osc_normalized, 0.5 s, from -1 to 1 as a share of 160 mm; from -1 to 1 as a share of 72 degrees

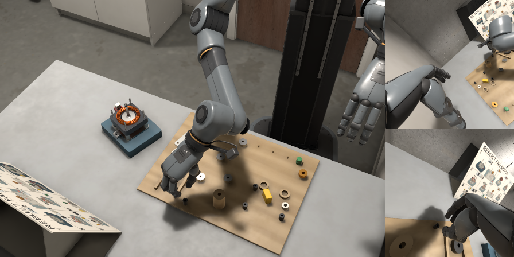R 630 -315 77, -1 0 -100, 70 -72 0, 20, tips 17 29 123, 25 65 124, 6 65 124, -13 40 67. L 523 61 316, 0 0 -100, -93 36 0, 96, tips 17 13 122, 29 -106 123, 6 -107 125, -18 -107 121. Base. Camera 1204 -129 1038, -62 -16 -77, -22 98 -3

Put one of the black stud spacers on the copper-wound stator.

[0.035, 0.041, -0.045, 0.000, 0.000, 0.000, 0.57, 0.000, 0.000, 0.000, 0.000, 0.000, 0.000, 0.000, 0.008, 0.000, 0.000, 0.000, 0.000, 0.000, 0.000, 0.000, 0.000, 0.000, 0.000, -1.00, 0.000, 0.000, 0.000, 0.000, 0.000, 0.000, 0.000, 0.000, 0.000, 0.000, 0.000, 0.000, 0.000, 0.000, 0.000]
